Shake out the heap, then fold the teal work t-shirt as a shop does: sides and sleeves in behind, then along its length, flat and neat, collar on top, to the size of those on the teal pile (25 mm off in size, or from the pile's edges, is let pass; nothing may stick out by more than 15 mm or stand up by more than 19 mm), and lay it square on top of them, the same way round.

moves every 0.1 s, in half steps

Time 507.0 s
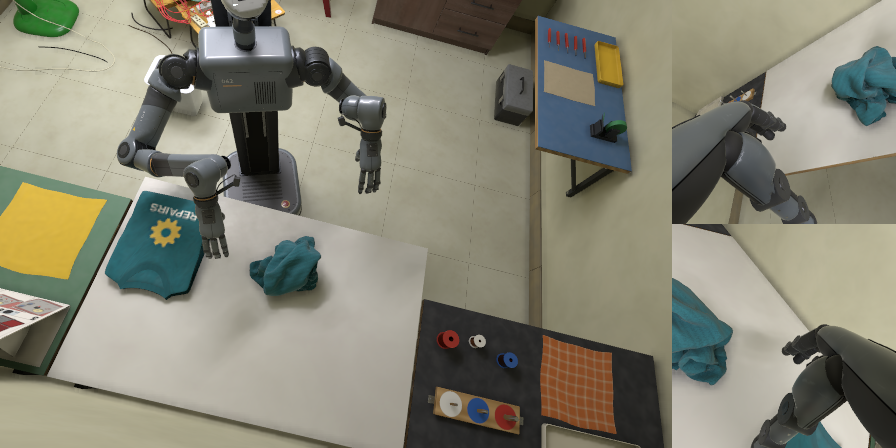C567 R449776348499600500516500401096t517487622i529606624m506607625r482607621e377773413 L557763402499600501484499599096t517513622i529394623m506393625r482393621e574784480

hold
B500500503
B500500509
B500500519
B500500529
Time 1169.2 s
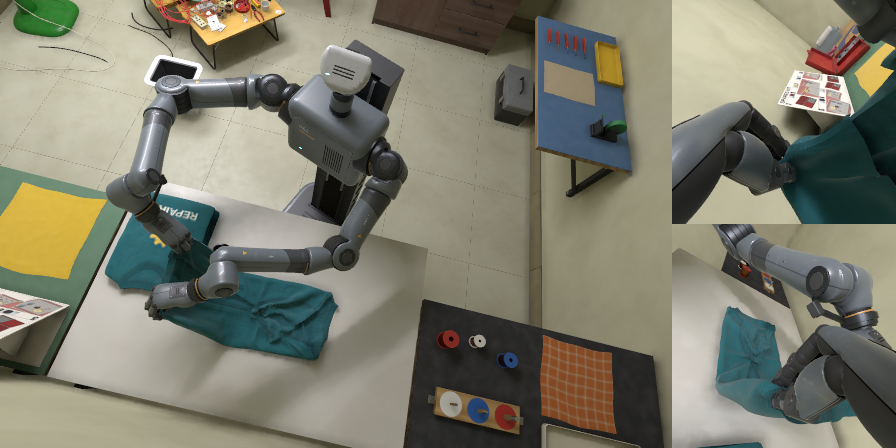C567 R427767338513599490576483438001t515533623i524550625m506552625r487549622e411734443 L417768293459586469589544504002t515464624i524446625m506445626r487453621e540763334

R547474489500494500500e503484485 L547472489500502496500
R550476490500496500500 L549478488501502495500
R551480492501496502500 L549480488501504495500
R551484489501496502500 L550482490501504495500
R555486487500496500500 L553484488500502493500
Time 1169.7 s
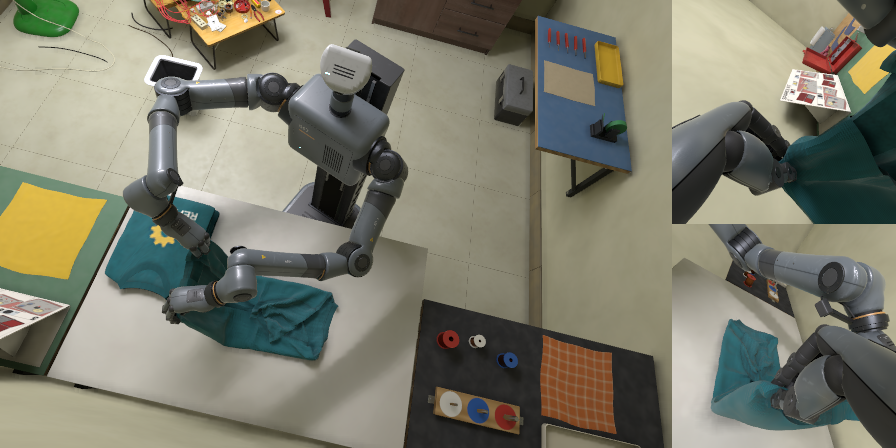C567 R441761335512599491579485441001t515533623i524550625m506552625r487549622e412731439 L431762290462588471591540502002t515464624i524446625m506445626r487453621e550762329

R557488486500496500500 L557488486500502493500
R558488488500494500500 L557488486502502492500
R559488487500494500500 L555488487502502492500
R557490486501496502500e509488479 L555492487500504493500
R553494488501496502500 L553494488500504493500
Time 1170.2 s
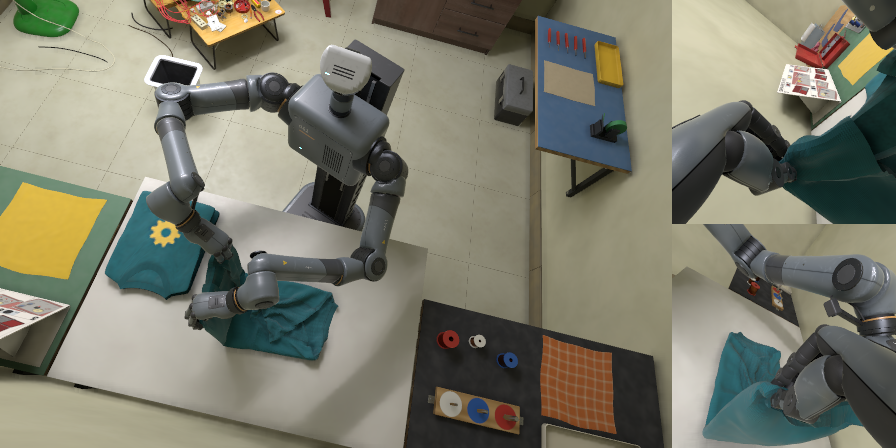C567 R457758331512599492582485445001t515533623i524549625m506552625r487549621e414729432 L446759286468590472594534501002t515464624i524446625m506445626r487453621e560761326

R552500491501496502500 L551498489
R550506490502496503500 L549504488501504497500
R549512488503496505500 L547514489502506499500
R547522489504498507500 L547522489501504502500
R547530489504498507500 L547530489500504504500
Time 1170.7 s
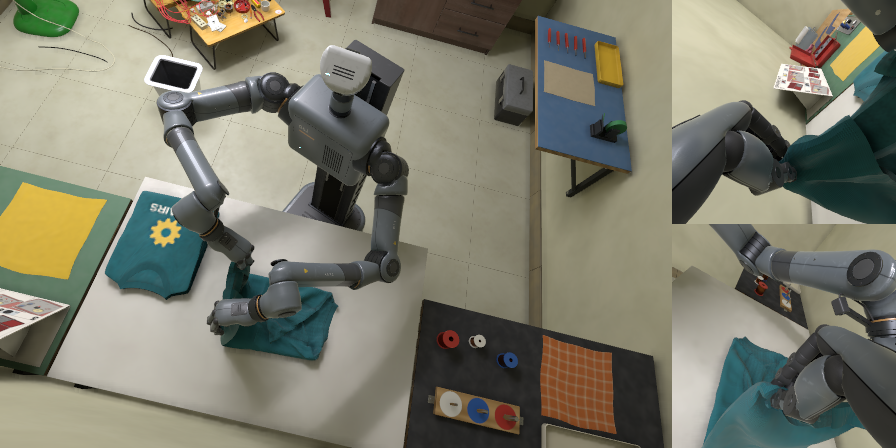C567 R470761328508600495584490447001t515533623i524549625m506552625r487549621e417729425 L460762283468591474595533497002t515464624i524446625m506445626r487453621e572764325

R547536489504496507500 L544536489502504503500
R544538489501496506500e513500474 L542540489501504502500
R542544489501498506500 L542544489501506502500
R542546492504498507500 L542546489501506502500
R543546491504496507500 L542546492501504502500
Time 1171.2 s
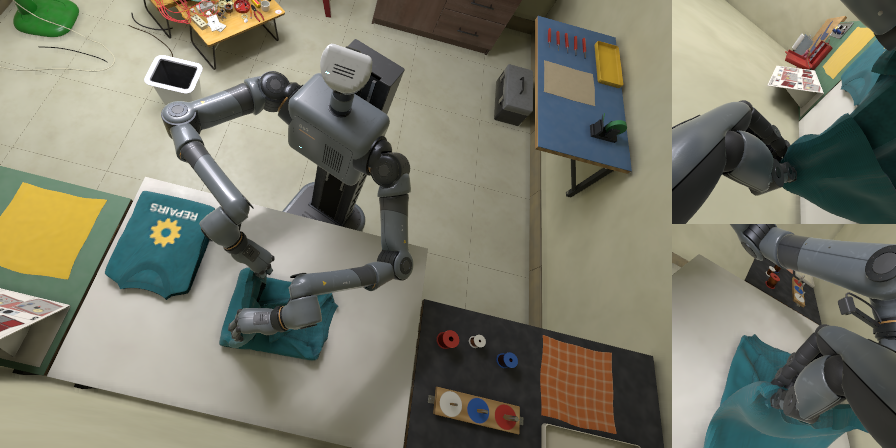C567 R483774325501600499586498450001t515533623i524549625m506552625r487549621e421730417 L473775280464590476593536493002t515464624i524446625m506445626r487453621e583770329

R542544489503496505500 L542544489499504503500
R542542489503498505500 L542544489499504503500
R542540489504498507500 L542540489502504503500
R542538489504496507500 L542538489502506503500
R543538491502496508500 L542538489502506503500
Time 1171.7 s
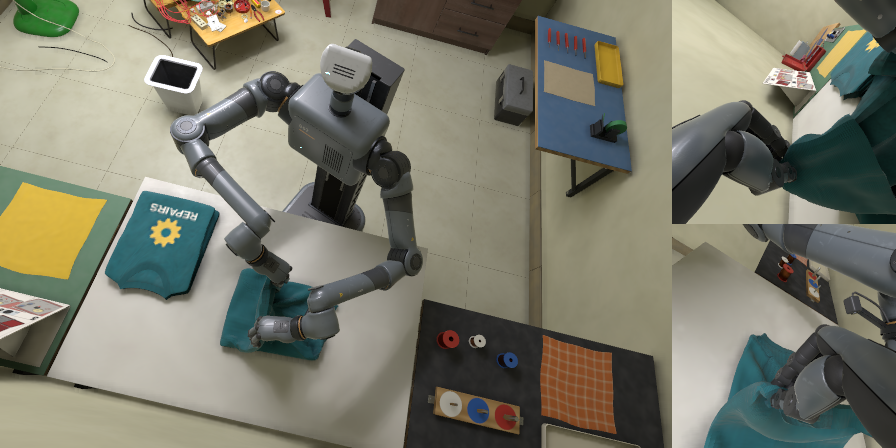C567 R494784323496600502588505452001t515533624i524549625m506552625r487549621e428734407 L483785277460589478592539490002t515464624i524446625m506445626r487453621e593775334

R543536491502498508500e529500467 L542538489502506503500
R543536491504498507500e533502465 L542538489500506504500
R542538489504496507500e534508467 L542538489500504504500
R541538490502496508500e533508469 L541538490500504504500
R541538490501496506500e536508470 L541538490502506503500e511508507
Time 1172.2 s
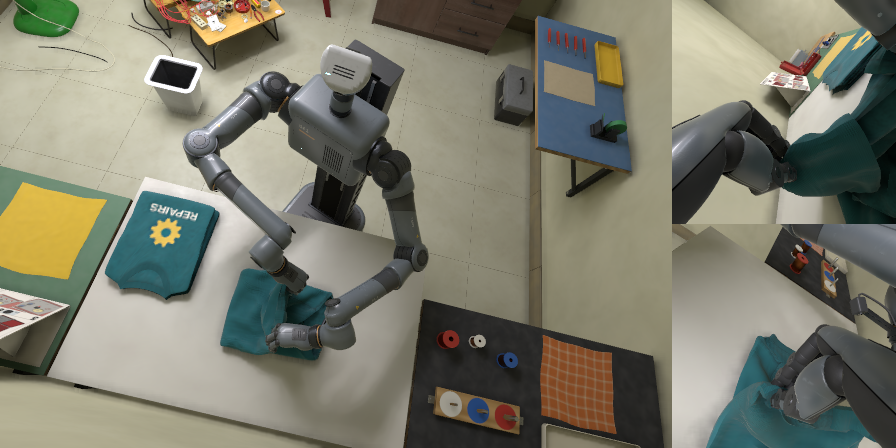C567 R506796320488599506588514455001t515533624i524549625m506552625r487549621e437735398 L496797274455587481589543485002t516464624i524446625m506445626r487453621e600779339

R541540490503496505500 L542540492502506503500e519508512
R541538490504498507500 L541540490500504504500
R542538492502498508500 L541538490500504504500
R533530493501498506500 L533530493501504502500
R521520497502498503500 L520520495501504502500
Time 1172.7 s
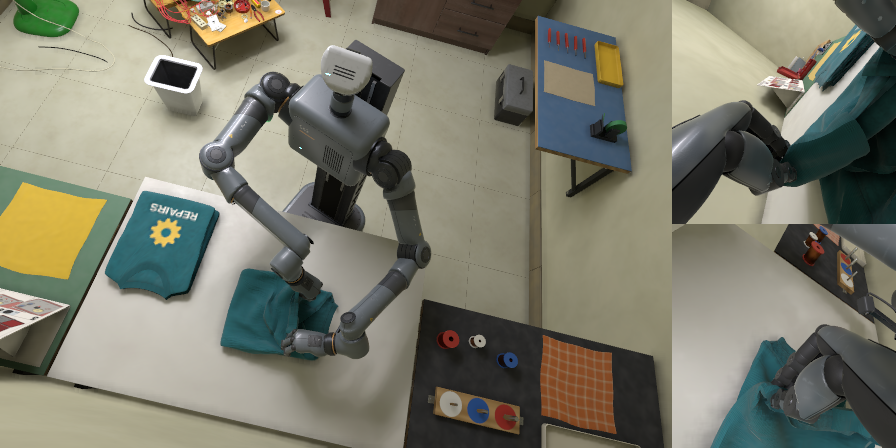C567 R516806317482598508588520458001t515533624i524549624m506552625r487549621e448738391 L506806272451586484587546482002t516464624i524446625m506445626r487453621e603781342

R509510499 L506510499
hold
R498500501
hold
hold
L502500499
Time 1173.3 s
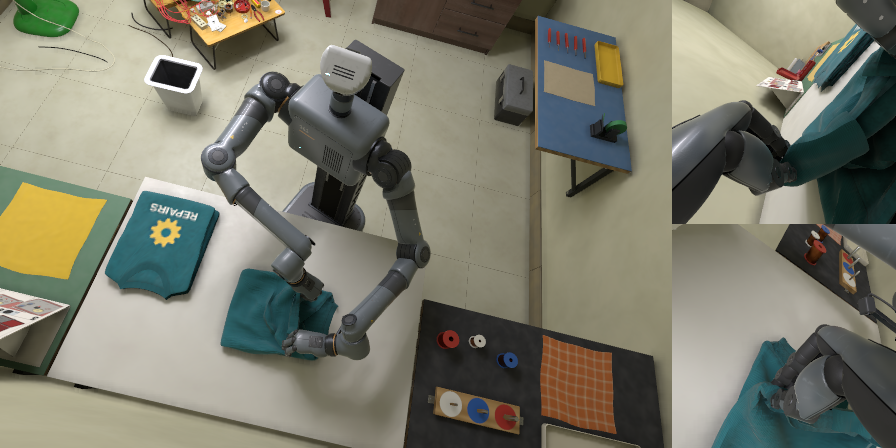C567 R517806317482598508589520458001t515533624i524549624m506552625r487549621e449739390 L506807272451586485587547482002t516464624i524446625m506445626r487453621e603782342

hold
hold
R498498501
hold
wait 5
R506504499502498503500 L506504499499502503500
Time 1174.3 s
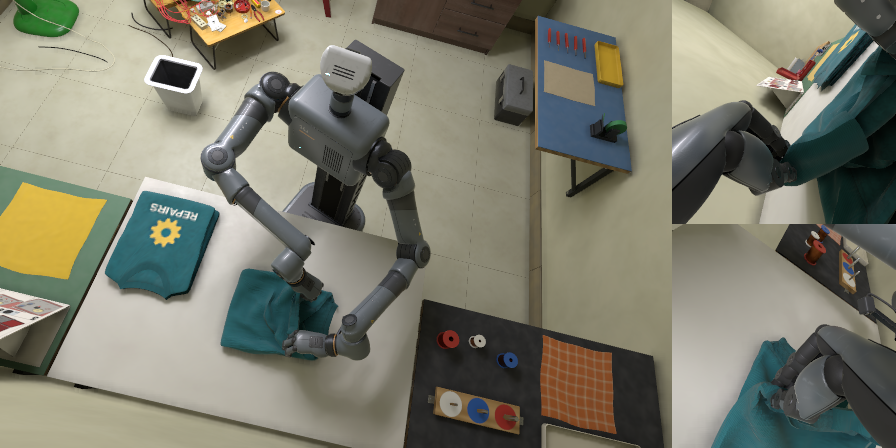C567 R516806317481598509589521458001t515533624i524549624m506552625r487549621e449739390 L507807272450585485586547481002t516464624i524446625m506445626r487453621e603782342

R513510499503496505500 L512510497500504504500
R520518498502496508500 L519516496500506504500
R523522496503496510500 L522520494501506506500
R525522495503494510500 L522520494501506506500
R525520495503494510500 L523522496503508505500
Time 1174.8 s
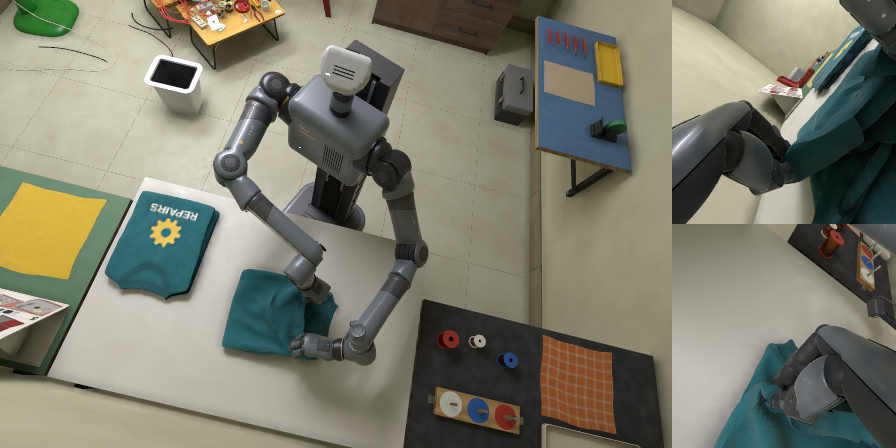C567 R522811316473596511588529463001t515533623i524549624m506552625r487549621e457740387 L512812271445583488583551477002t516464624i524446625m506445626r487453621e602784343

R523520496503494510500 L522520494501508506500
R523522496503494510500 L522520494501506506500
R523522496503494510500t508542478 L522522494501506506500
R523522496503494510500 L522520494501508506500
R519516496502496508500 L517516497503506505500
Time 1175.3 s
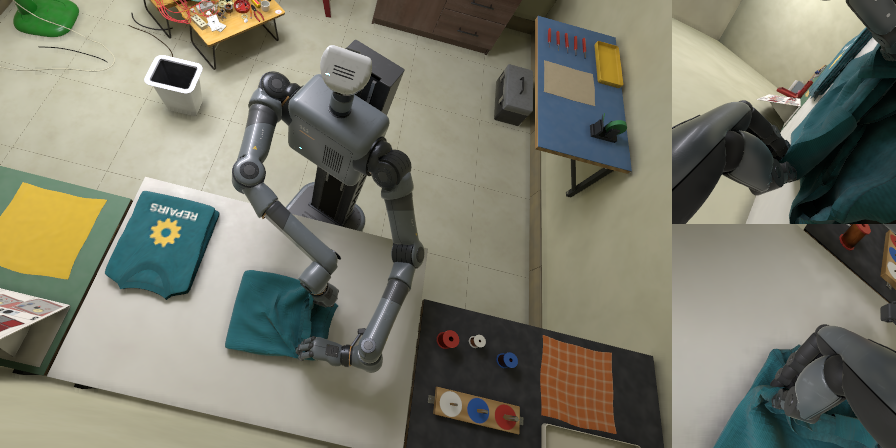C567 R528817315464592513587538469000t514534623i524549624m506552625r487548621e470743383 L518818270439579494578557473002t516464624i524446625m506445626r487453621e599785343

R513510499502498503500 L512512497502504503500
R507506500501498502500 L506504499
R501502502
hold
hold
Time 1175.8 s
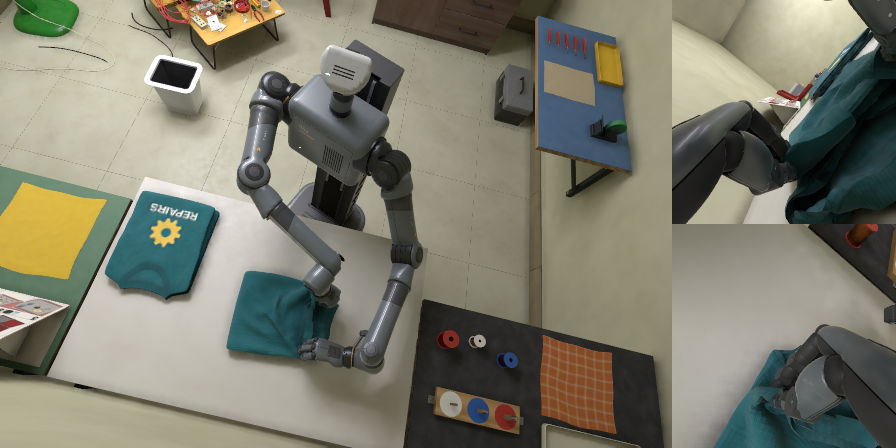C567 R529818315463592513587540471000t514534623i524548624m506552625r487548621e473744383 L519819269438579495577558472002t516464624i524446625m506445626r487453621e598785342

R502500499
hold
hold
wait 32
R497502502499500498500 L498504501499498498500
R494506501498500497500 L494506501499498494500
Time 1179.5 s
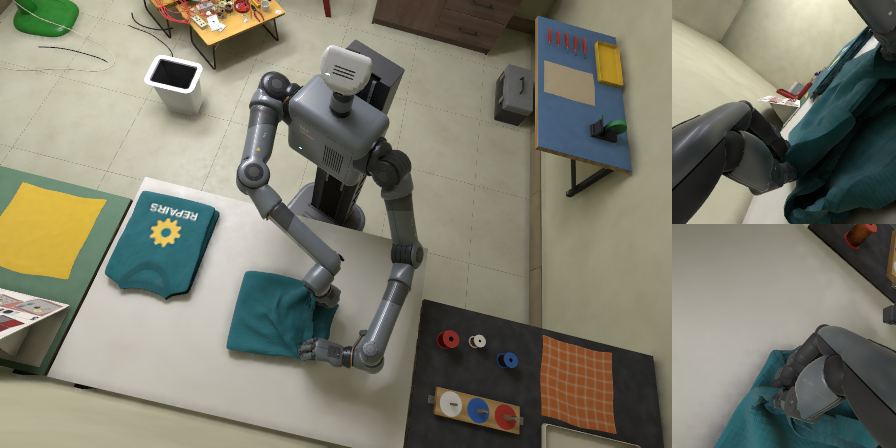C567 R529818315463592512587539470000t514534623i524548624m506552625r487548621e473744383 L519819269439579494577557473002t516464624i524446625m506445626r487453621e599785343

R489510502498500492500 L488510503498498489500
R490510503498500492500 L486510504497498488500
R489508502499502494500 L486510504497498490500
R492508502500500496500 L492506502499498494500
R497504502498500497500e491496501 L495504503
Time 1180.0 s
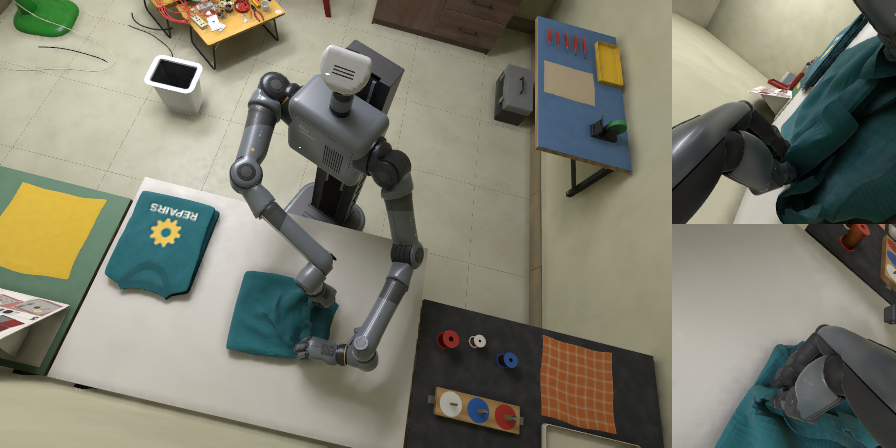C567 R527821315469594511589533469000t513534623i524548624m506552625r487548621e468746384 L516822270447584492583550473002t516464624i524446625m506445626r487453621e599785343

hold
R500500500500500500500 L500500500
hold
hold
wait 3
R500500500499500498500t509541479 L500500500500500496500
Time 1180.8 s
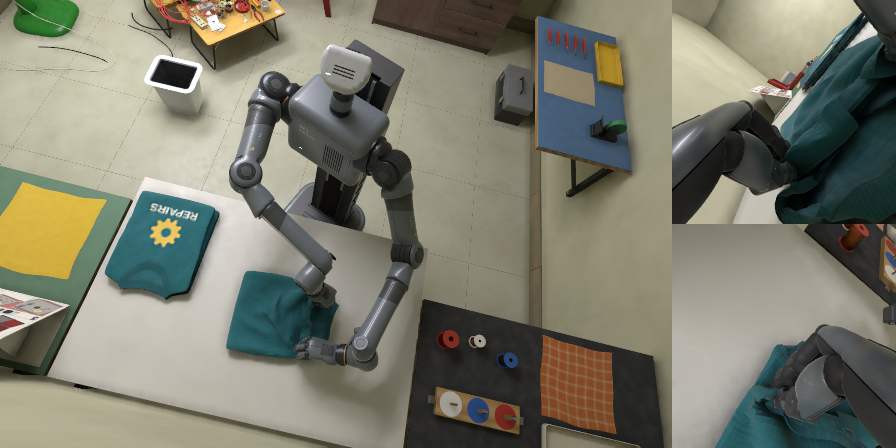C567 R527821315469595511589533469000t513534623i524548624m506552625r487548621e467745384 L516822270447584492582550473002t516464624i524446625m506445626r487453621e599784343

R503500501499500494500t507533485i499483491m500491495r500503500 L502500499499498491500t506466483i498519491m500512493r500495501
R504502500497500490500t505512496i500502499m500505499r499512501 L502500499497496488500t503488495i500502497m500498497r499485502
R504502500496500489500t504492500i502517501m500513499r498523502 L503502501498496485500t501509499i501486499m500487499r498481501
R506502499495500487500t503487501i502519501m500514499r499515500 L507500500497496483500t501514500i502484499m500486498r498483499
R506502499495500487500t502485501i502519499m500514500r499508498 L506500499497498483500t501516501i501485500m500487499r499490499
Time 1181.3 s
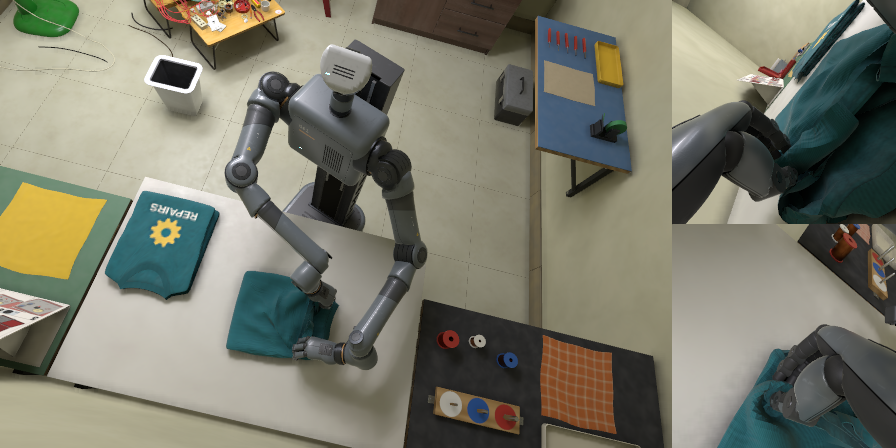C567 R528822315478597507592523468018t517529623i525563625m506564624r486567623e464747385 L517822270458590489589539475019t517470623i525435624m506434625r486434622e601782342

R506502499496500489500t500492500i501509499m500508500r500504498 L506500499499498482500t500509501i501493501m500494500
R506502499497500488500t500498500i500503500m500503500 L506500499499496482500t500502500i500499500m500499500
R509500499496500486500i500499500 L506500499497496483500i500502500
R509502499495500487500t500501500i500499500m500499500 L508500498498496485500m500501500e511482491
R508502498495500487500i500499500 L508500498500496484500
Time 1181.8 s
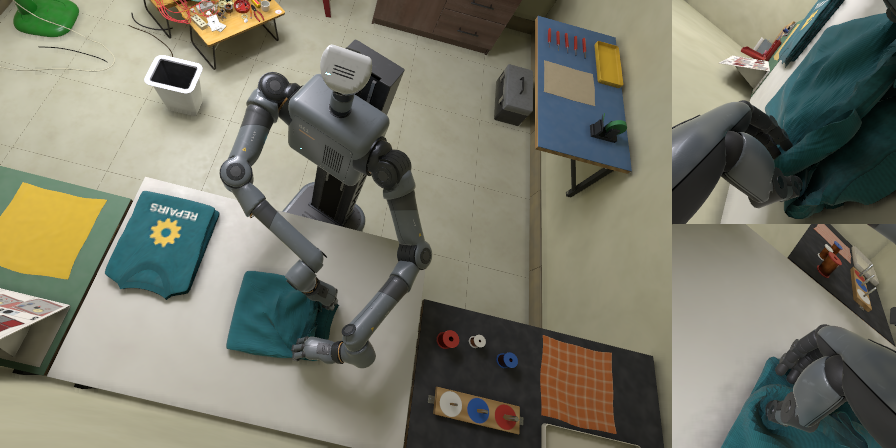C567 R531822314490599503594511468032t517522623i526571624m506571624r485571621e460751387 L520823269473595487595524478032t517477623i526429625m506429624r485430621e603778340

R508500498496500489500 L509500499499498482500
R509500499497498490500 L507500500498498485500
R509502499497500490500 L508500498497498488500
R511502498497500490500 L509502499498498489500
R511502498498500492500 L511500498498498489500
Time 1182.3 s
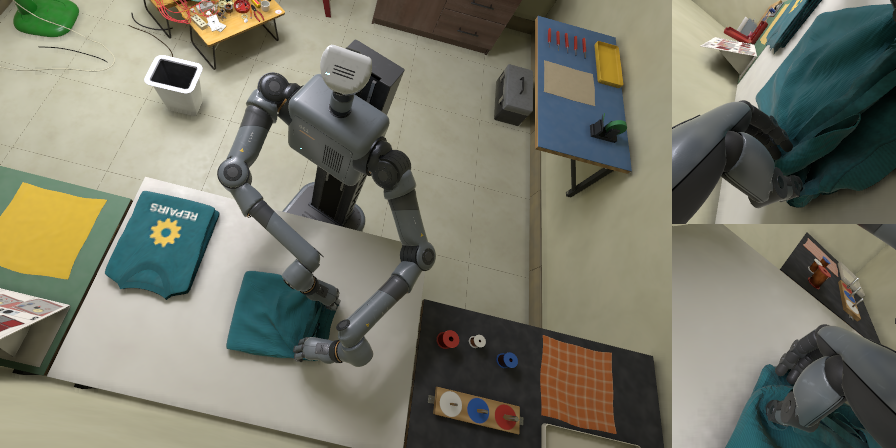C567 R534823314500600500595500468032t517522623i526571625m506571624r485571621e459754389 L522823269486598485597510480032t517477623i526429625m506429624r485430621e604775338

R510500497498500492500 L512500497498498489500
R512500497498500492500 L511500498498498489500
R512502497497500495500 L511502498497498490500
R512502497497500495500 L512500497497498490500
R512500497498500492500 L514500496498498489500
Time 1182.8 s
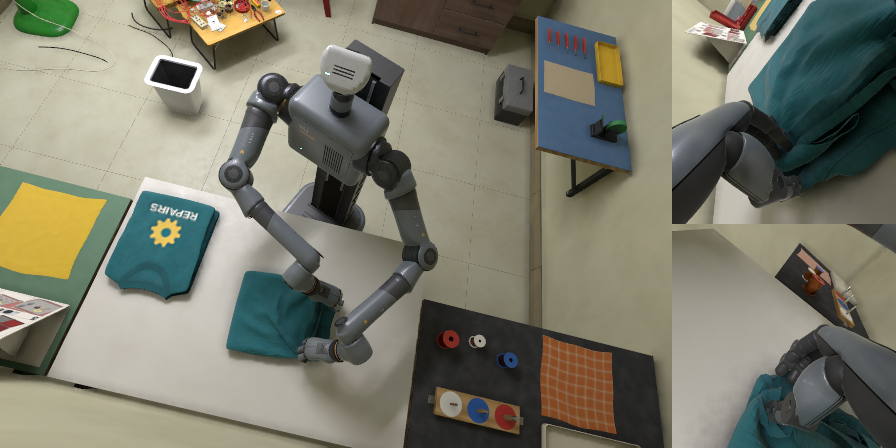C567 R537823313506600498594494468032t517522623i526571625m506571624r485571621e459757389 L526823268496598482598500481032t517477623i526429625m506429624r485430621e606773338

R512500497498500492500 L512500497498498489500
R511502498498500492500 L512500497498498489500
R511500498498500492500 L512500497499498491500
R510500497 L510500497499500494500
R508500498498500497500 L508500498499500494500
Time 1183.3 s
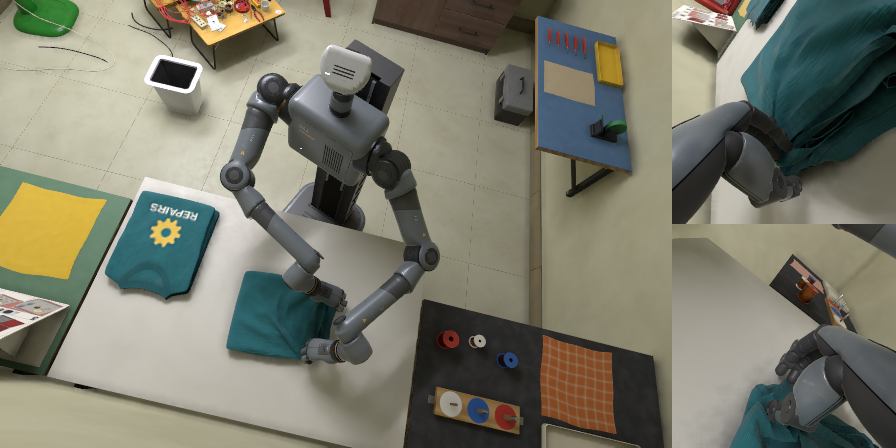C567 R541823312512599496594487468032t517522623i526571625m506571624r485571621e460760390 L530823267505598481598492483032t517477623i526429625m506429624r485430621e606772337

hold
hold
hold
hold
hold
hold
hold
hold
hold
Rt500501500
Rt500501501
hold
hold
Rt500501500
hold
hold
hold
Rt500500499
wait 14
Rt500499500
hold
hold
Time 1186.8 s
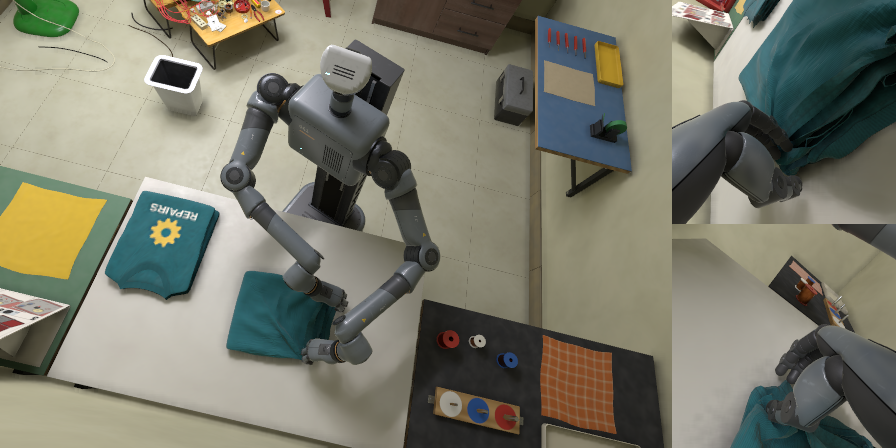C567 R541823312513599495594486468031t517523623i526571625m506571624r485571621e460760390 L530823267507598481598490483032t517477623i526429625m506429624r485430621e606771337

R500482500t500499500i500502500m500502500r500502500e495484496 L501482502t500501500i500498500m500499500r500498500
R500462500t500493500i501507500m500507500r499507500 L503464501t500507500i501493500m500493500r499492500
R498448501 L503450501
R498444504500504500500 L502446503501498502500
R495452503501512502500 L504452502502492503500
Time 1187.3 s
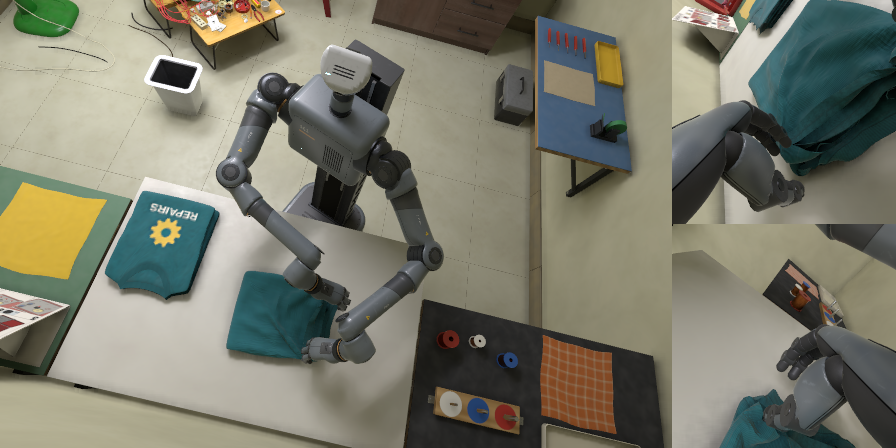C567 R541813312513599495593486467045t517516623i526577625m506577624r485578621e457754389 L531814267506598481598491484044t517483623i526423625m506423624r485422621e608768336

R489462502501522502500 L505464504503484505500
R481468504500526500500 L504470507504480507500
R475470505502526499500e464462509 L507470508505480509500
R467470507502526499500e463466512 L506472510505480509500
R461472509501526502500 L507474512504482507500
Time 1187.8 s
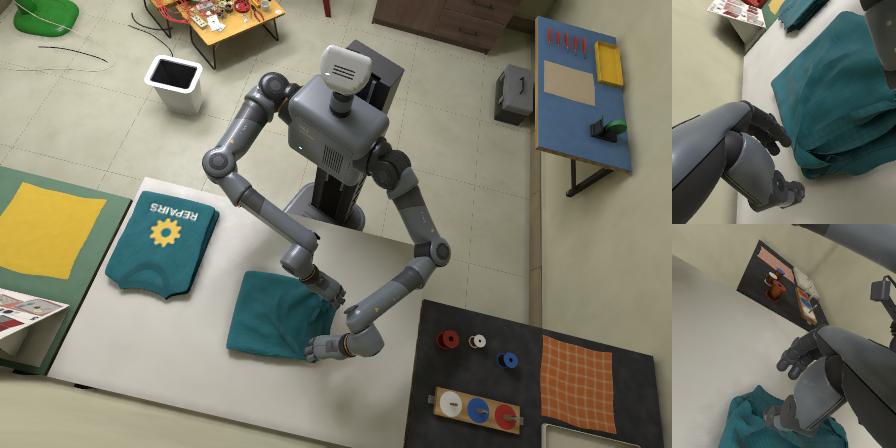C567 R536805313511599493585487448046t517515623i526578625m506578624r485578621e447745392 L532805268503599485600497499045t517484623i526422625m506422624r485422621e614766339

R452476509501526502500 L507476512504482507500
R447476508502526499500 L506476515506480506500
R439478510502526499500 L506480519506480506500
R433480511501526502500 L506482519504482507500
R426482512501526502500 L509484520504482507500
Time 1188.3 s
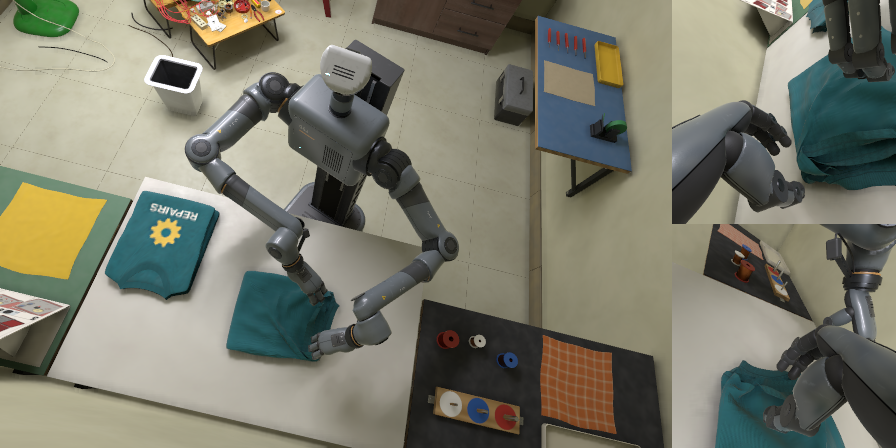C567 R519797316508599491567488427046t517515623i526578625m506578624r485578621e435742400 L534799273499600490598503519045t517484623i526422625m506422624r485422621e620765343

R422484513501526502500 L513484523505480509500
R413488513503526501500e454490549 L512488525505480509500
R407490514503526501500e455486554 L509490527504482507500
R401494516501526502500 L509494527506482506500
R401496516501524502500 L509496527506482506500
